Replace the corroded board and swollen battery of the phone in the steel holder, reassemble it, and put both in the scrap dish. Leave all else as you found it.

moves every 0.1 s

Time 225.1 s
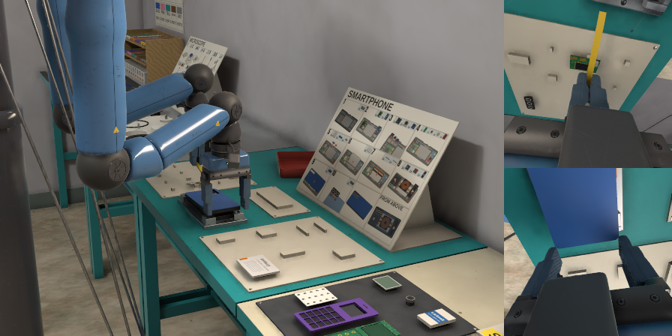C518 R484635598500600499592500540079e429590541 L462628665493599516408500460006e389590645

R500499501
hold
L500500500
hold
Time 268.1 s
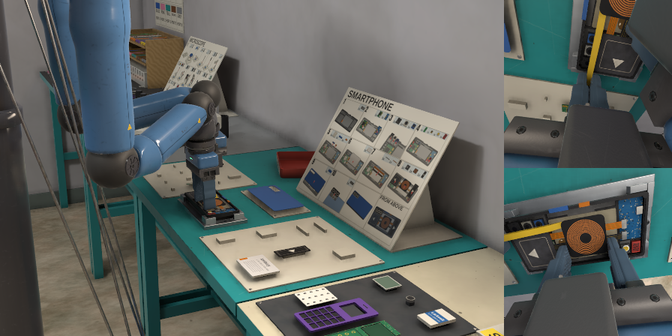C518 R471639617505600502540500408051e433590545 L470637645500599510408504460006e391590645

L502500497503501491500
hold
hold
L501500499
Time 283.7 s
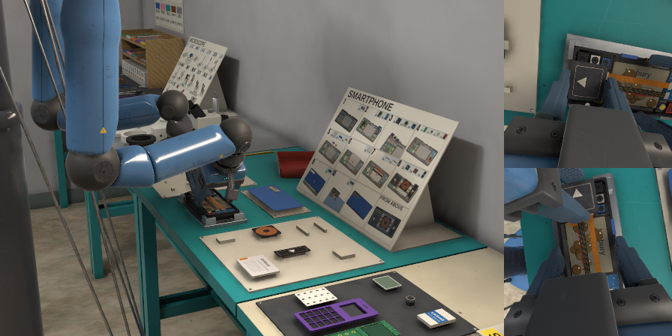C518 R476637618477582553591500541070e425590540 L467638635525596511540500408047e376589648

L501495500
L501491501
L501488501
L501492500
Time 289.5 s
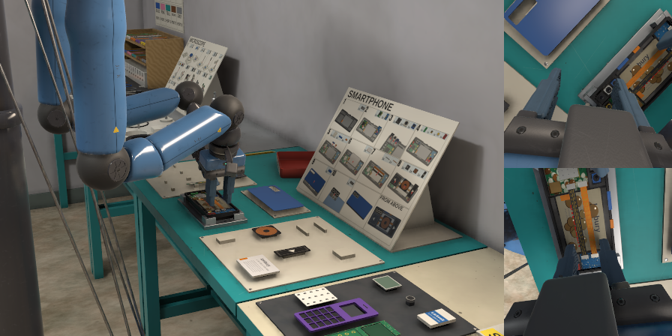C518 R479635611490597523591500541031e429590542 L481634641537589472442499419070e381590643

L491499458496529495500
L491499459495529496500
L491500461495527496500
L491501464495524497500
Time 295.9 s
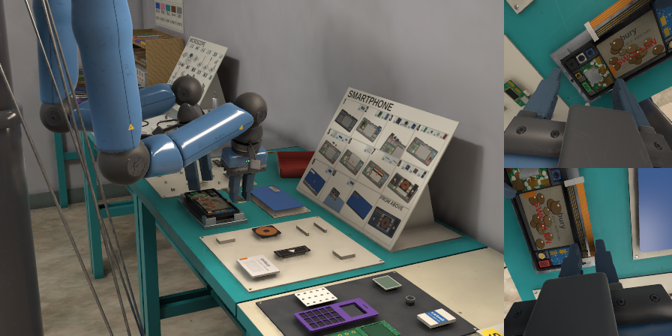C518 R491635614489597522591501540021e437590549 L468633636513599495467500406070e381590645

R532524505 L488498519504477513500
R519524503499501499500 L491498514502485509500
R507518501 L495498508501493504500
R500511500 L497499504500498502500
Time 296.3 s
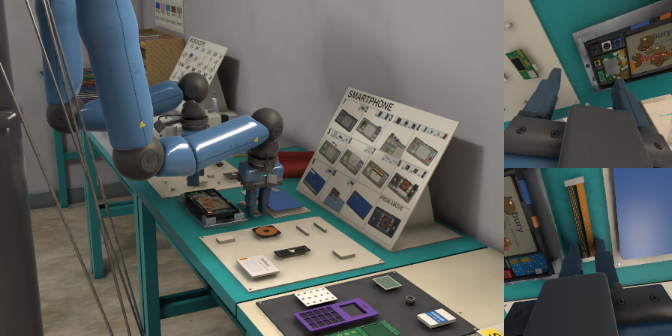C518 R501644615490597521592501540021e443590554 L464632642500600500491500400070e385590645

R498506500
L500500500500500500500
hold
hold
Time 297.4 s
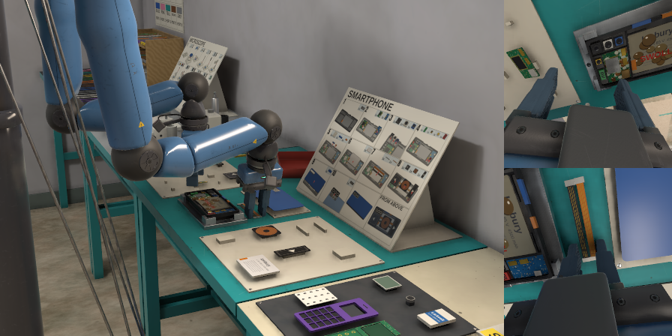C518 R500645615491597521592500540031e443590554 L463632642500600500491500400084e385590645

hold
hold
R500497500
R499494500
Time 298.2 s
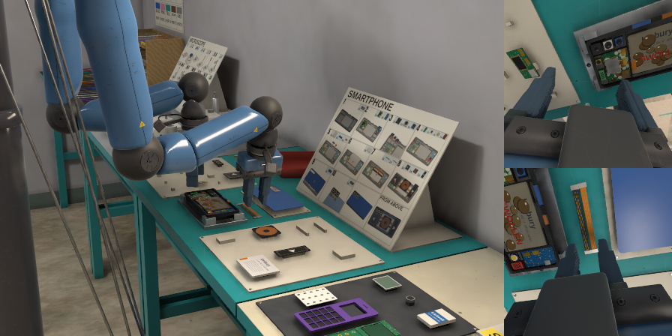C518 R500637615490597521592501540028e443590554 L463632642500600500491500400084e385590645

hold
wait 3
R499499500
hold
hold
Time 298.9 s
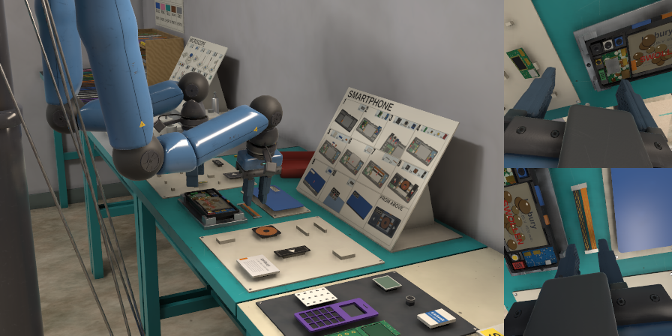C518 R500637615490597521592501540028e443590554 L463632642500600500491500400084e385590645

R499495496499500499540 L502501495500499500500
R497490489498499499540 L505503490500496500500
R493492474494499498540 L509505482500490500500
R490496460490500496540 L512505475500484500500
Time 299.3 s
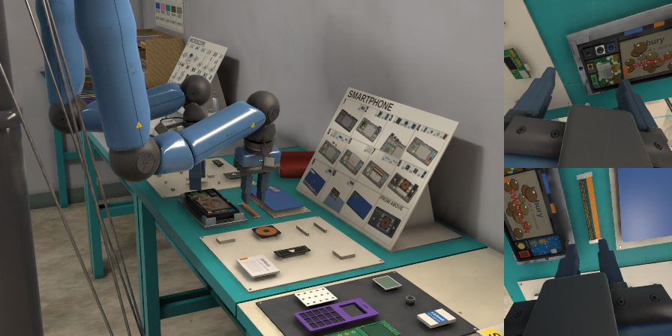C518 R499634609492598516592501540029e441590552 L466634638500600500499500400084e388590645

R489495454488500495540 L514504470500481500500
R490493455488500495526 L515502469500479500500
R493494466492500496500 L514501470500480500500
R495495480496500498500 L513501472500482500500
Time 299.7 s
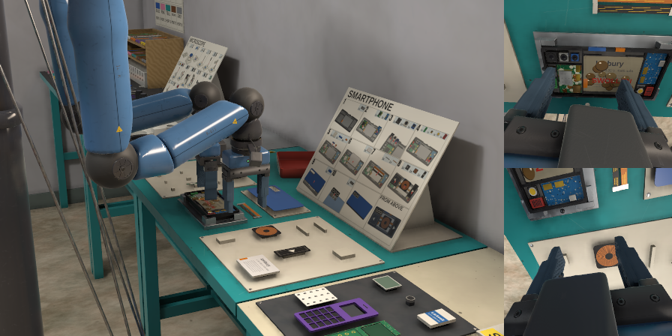C518 R495632591499600502592500540070e432590545 L472635625500600500529501404084e396590643

R497497491 L510502480499488500500
L506503490499494500500
R500500500 L502503496
hold
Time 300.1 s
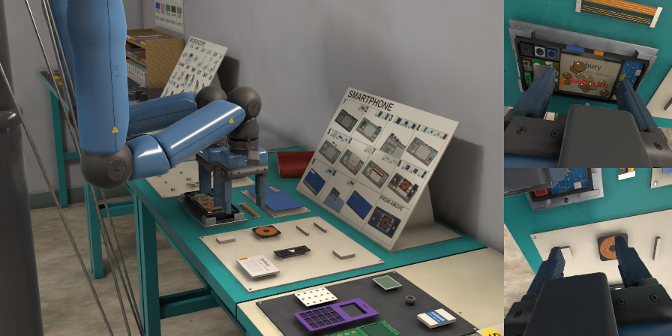C518 R494631589500600500592500540070e430590544 L475636619499600500540500408084e400590642

hold
L500504500500500499500
L500508500
L499507500
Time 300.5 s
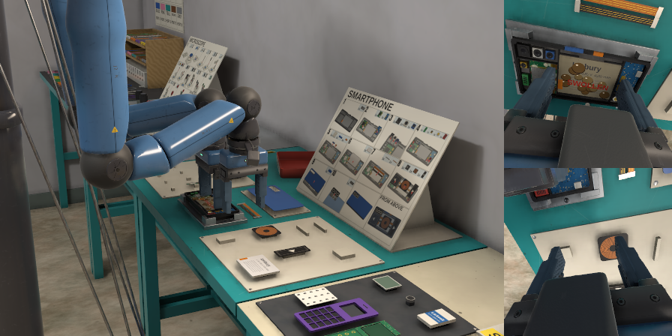C518 R494631589500600500592500540070e430590544 L475638619500600500540500408084e399590642

L499504500
hold
L500500500
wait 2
L500500500500500500495
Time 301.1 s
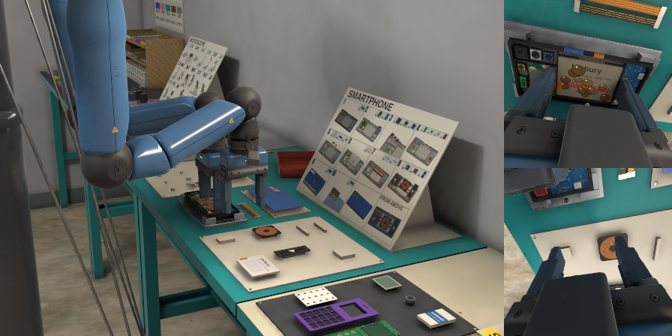C518 R494631589500600500592500540070e430590544 L475639619500600500540500408084e399590642

hold
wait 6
L500500500
L500502500
L500503500
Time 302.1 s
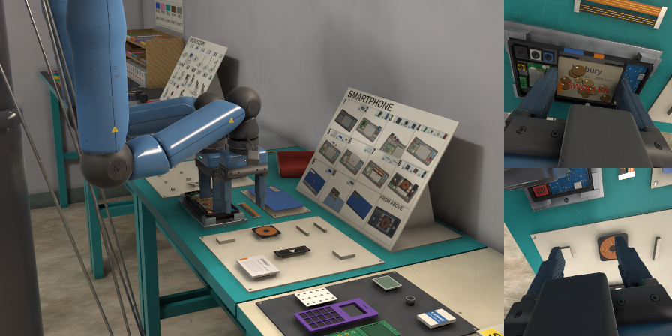C518 R494631589500600500592500540070e430590544 L475639619500600500540500408080e399590642

hold
R501500500
hold
hold
L500502500500500500497
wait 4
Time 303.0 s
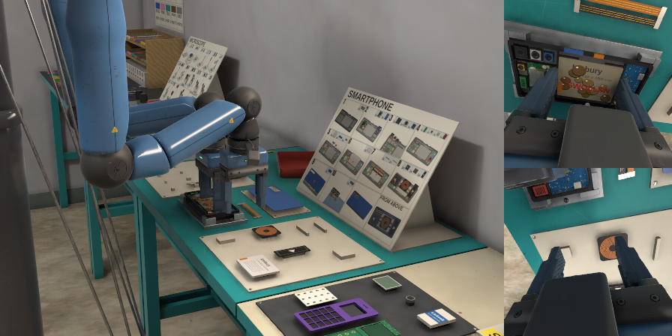C518 R494631589500600500592500540070e430590544 L475639619500600500540500408079e399590642

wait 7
L500504500
L500505500
hold
L500504500
L500501500
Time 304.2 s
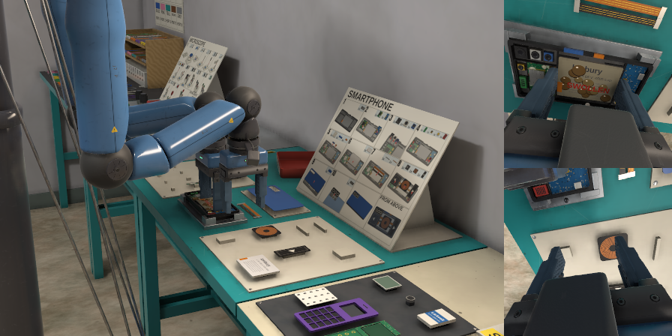C518 R494631589500600500592500540070e430590544 L475640619500600500540500408079e399590642

L500498500
L500496500
L499494500500499500500
L499496500500495500500
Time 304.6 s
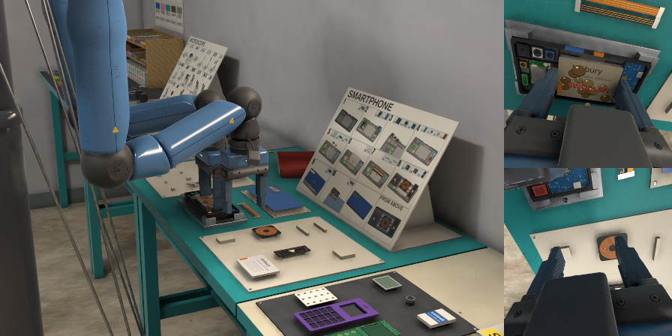C518 R494631589500600500592500540070e430590544 L475638619500600500541500409079e399590642

L500499500500492500500
L500502500500494500500
L500505500
L500508500
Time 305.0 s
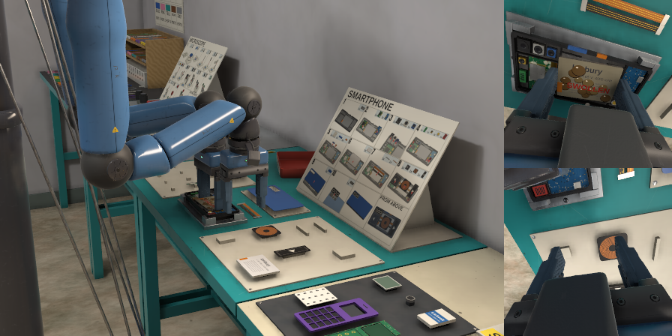C518 R494631589500600500592500540070e430590544 L475639619500600500548500412079e399590642

L500508500
L500508500
hold
hold
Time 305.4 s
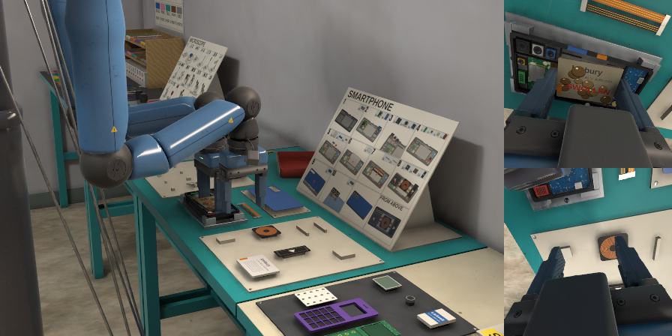C518 R494631589500600500592500540070e430590544 L475640619500600500548500412079e399590642

L499501500
L499495500
L500490500
L500487500
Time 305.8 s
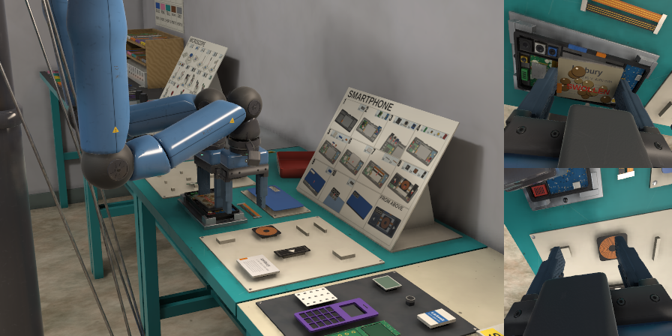C518 R494631589500600500592500540070e430590544 L475637619500600500548500412079e399590642

hold
L500497500
hold
hold
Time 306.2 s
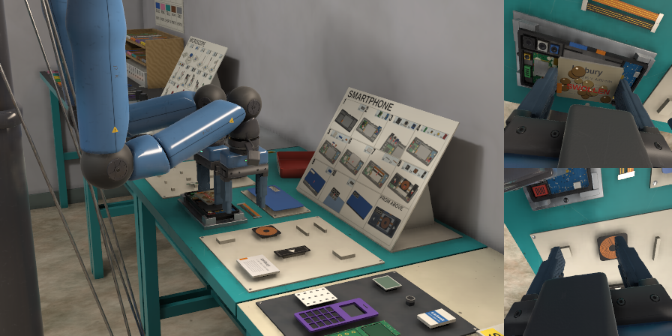C518 R494631589500600500592500540070e430590544 L475635619500600500548500412079e399590642

L499497505
L498494513
L496496526
L493498539500501500500
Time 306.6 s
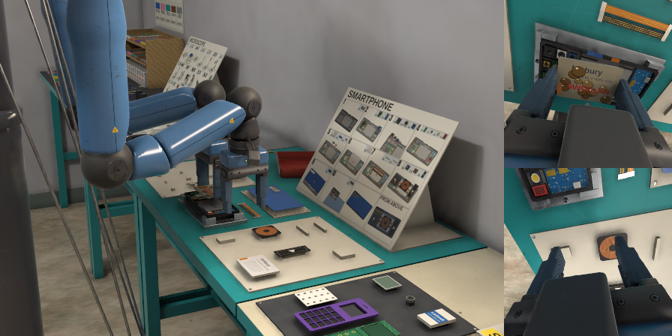C518 R494631589500600500592500540070e430590544 L474634627500600500548500412079e397590643

L492499546
L492500548500501500500
L493500548500502500500
L492500548501502500500
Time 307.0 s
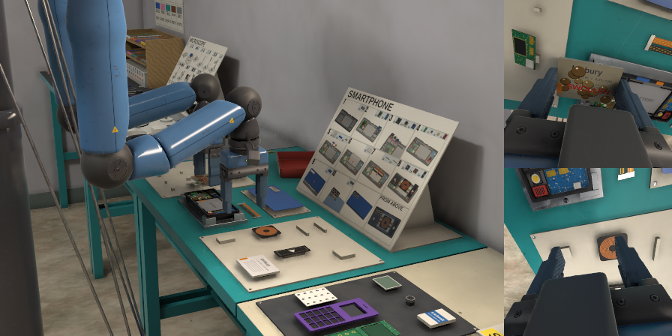C518 R494631589500600500592500540070e430590544 L470634648500600499545499411079e392590645

L492499548
L493500549501501500500
L493500549501502500500
L492500549
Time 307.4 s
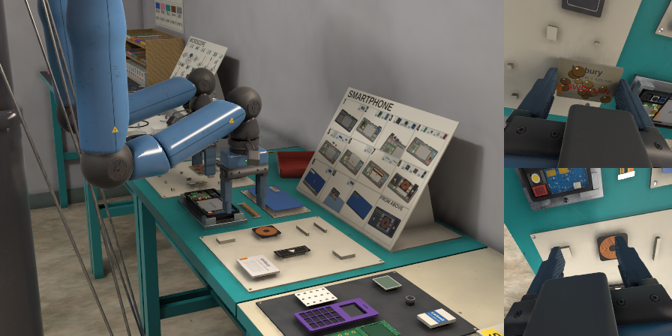C518 R494631589500600500592500540070e430590544 L466634670500600499543499410079e391590645

L492500549501501500500
L493500549501502500500
L493502549
L493505548501501500500
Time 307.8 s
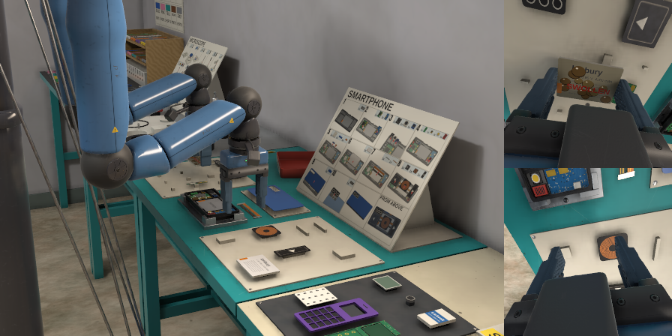C518 R494631589500600500592500540070e430590544 L463635691500600500542500409079e396590648

L494513543
L495520537501501500500
L497520522
L499516509
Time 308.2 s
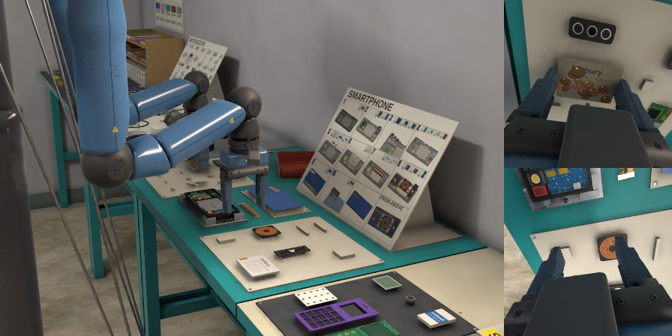C518 R494631589500600500592500540070e430590544 L461642704500600500541500409079e399590653

L500510502
L500505500
hold
hold
L500500500500500500508
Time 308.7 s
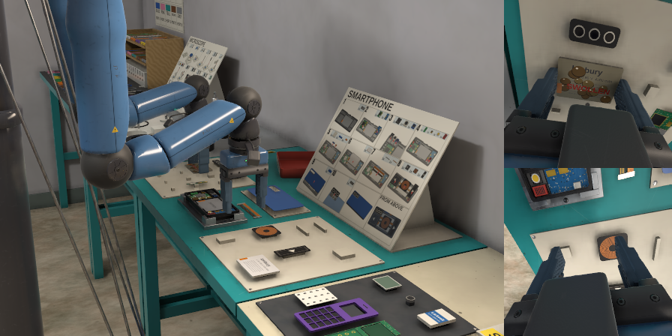C518 R494631589500600500592500540070e430590544 L461645704500600501541500409079e399590653

hold
hold
hold
R499500501
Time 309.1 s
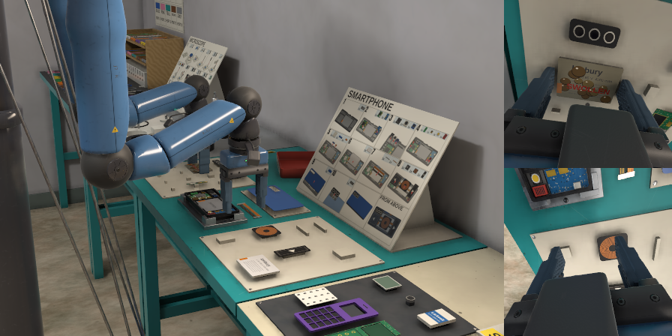C518 R494631589500600500592500540070e430590544 L461645704500600500541500409087e399590653

R496502506501500501500 L500498500
R492504513504500502500 L500495500
R485506525511500504500 L500492500
R478508537518500507500 L500490500
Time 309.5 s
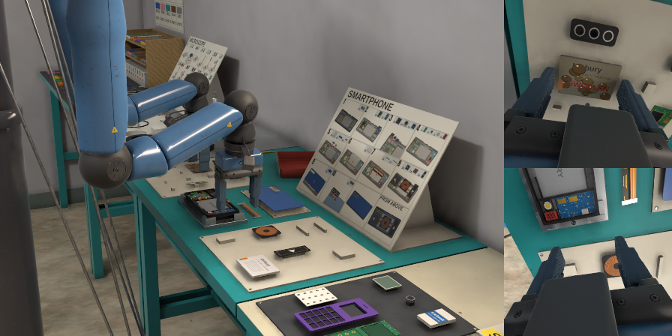C518 R489633597495599512592500540070e430590543 L461642704500600501541500409087e399590653

R474506543522500509500 L500493499
R473502545523500510500
R474499544523500510500
R476499541521500509500
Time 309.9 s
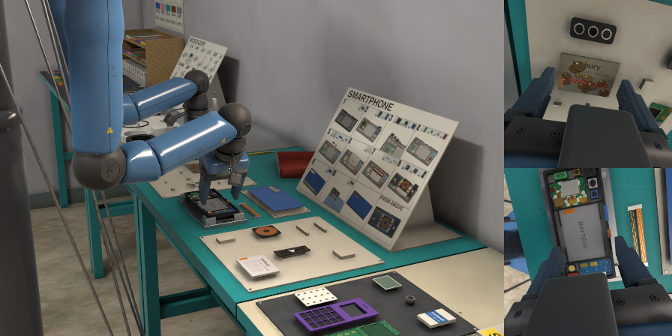C518 R478634616481588543591500540070e427590541 L461641704500600501541500409087e399590653

R483502529514500507500
R490505515507500504500
R496506506
R498507502501500500500
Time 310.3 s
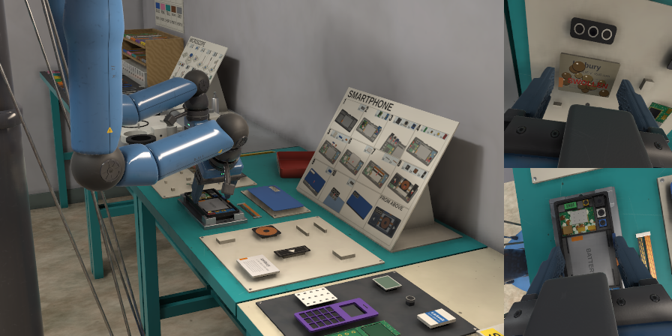C518 R474637623477583551591501540070e427590540 L461641704500600500541500409087e399590653

R500508500
R499510499
R499511499 L500500501
hold
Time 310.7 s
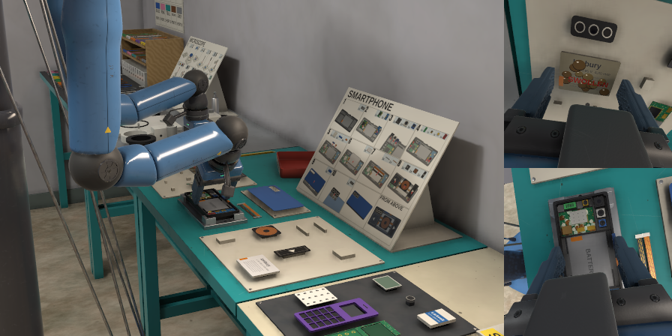C518 R474637623477582552591499540070e427590540 L460641704500600501541500409087e399589653

hold
hold
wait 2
L502500501
L503500501
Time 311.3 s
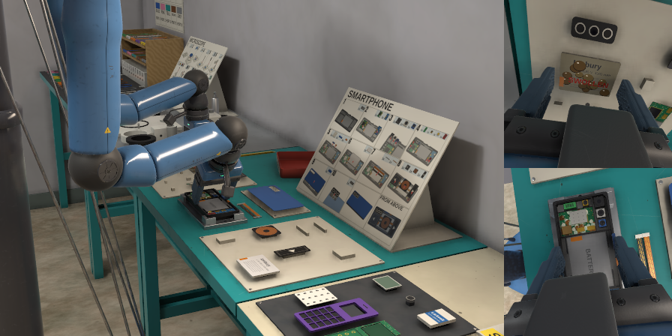C518 R474637623478582553591499540069e426590540 L461641704500600501541500409087e400590653

hold
hold
hold
L501494499500502500460
L501488495500505499460
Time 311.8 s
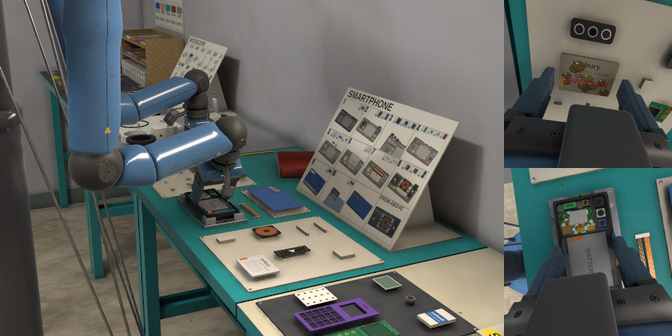C518 R474637623478582553591499540069e426590540 L461640704501600501539500408087e400590653

L502485482500513499460
L504486469500521498460
L505491460500526497463
L505496456500529497500
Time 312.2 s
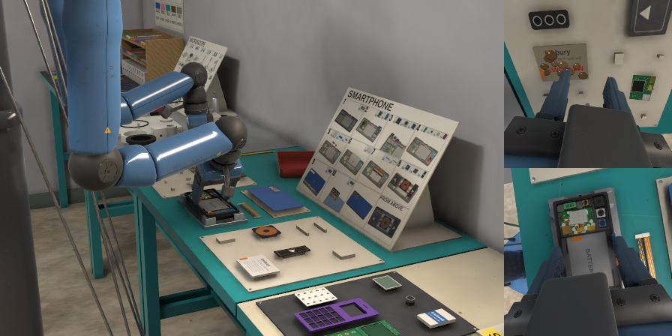C518 R474637623478582553591499540069e426590540 L462634692504600501512500401047e395590648

L505499455500530497500
L505500455499529496500
L505501455498529496500
L505501454498529497500
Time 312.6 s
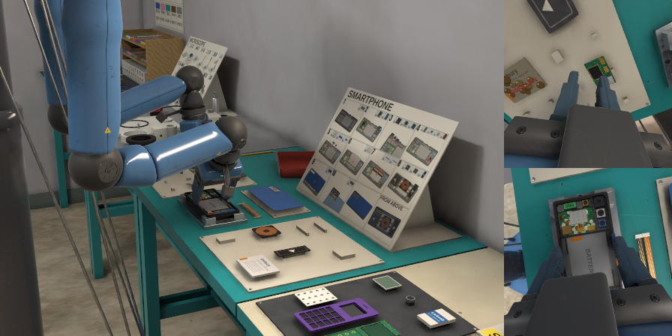C518 R474637623478582553591499540069e426590540 L464634671509600497467500406027e386590643

L505500454498529497500
L505500454498530497500
L505501454497530497500
L505501454496529498500
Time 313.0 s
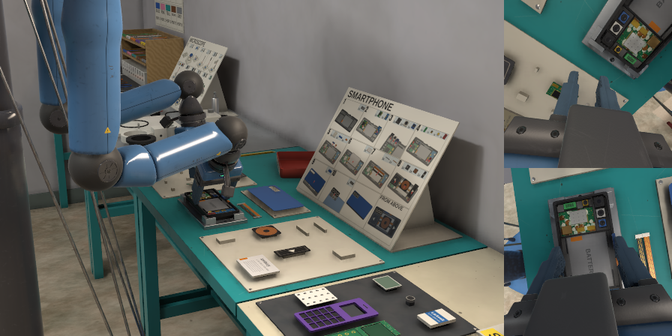C518 R474637623478582553591499540069e426590540 L466634651511599490429501430027e382590643

L504501455496527498500
L504502459497524498500
L503505472498516499500
L503507485498507500500
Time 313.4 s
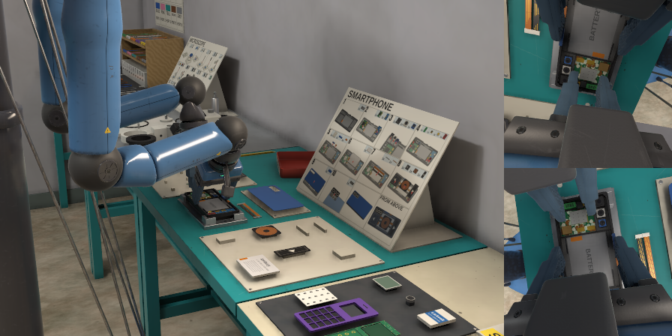C518 R474637623478582553591499540069e426590540 L467635634508598484409501458027e383590645

L502505494499502500500
hold
hold
hold
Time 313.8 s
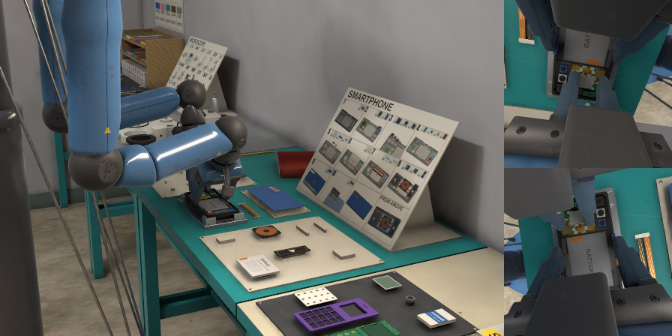C518 R474637623478582553591499540069e426590540 L467636632508598483408501460027e383590645

L501504501499500501500
L501508502
L502508502
L502505501
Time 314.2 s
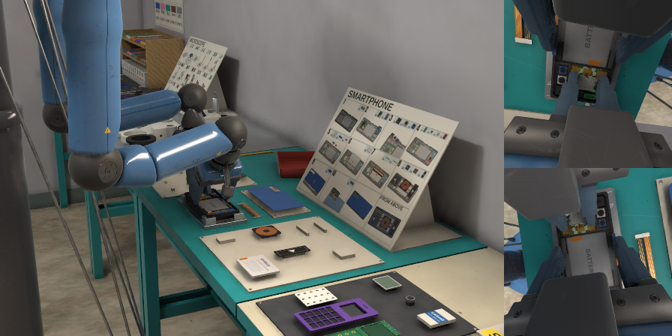C518 R474637623478582553591499540069e426590540 L467638632507598482408500460027e384590645

hold
L502501501
L503501501
L503502501
L503503501
L503505501
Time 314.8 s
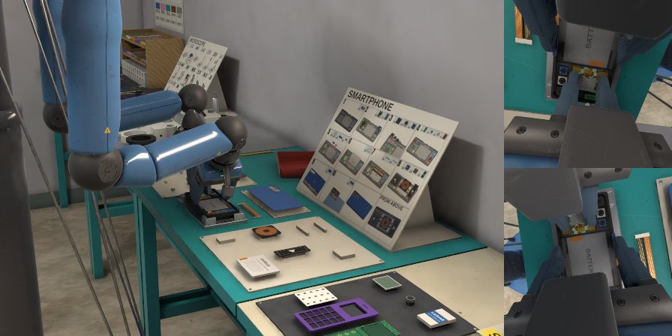C518 R474637623478582553592499540069e426590540 L467639632507598482408500460026e384590645

L503507501
L502508501
hold
hold
